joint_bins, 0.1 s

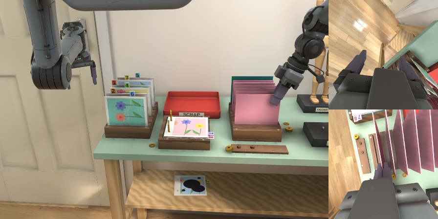R joints 30 82 -74 103 -42 8 13, 286 -398 136, -1 42 -91, 100 1 0, 5. L joints -2 3 8 103 16 -102 7, 410 333 147, 0 0 -100, 50 -87 0, 94. Torso joints 531. Base. Camera -773 -166 599, 90 13 -43, 12 -99 -4

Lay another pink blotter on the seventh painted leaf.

129 130 129 130 127 128 129 0 128 128 128 128 128 128 128 255 128 128 128 128
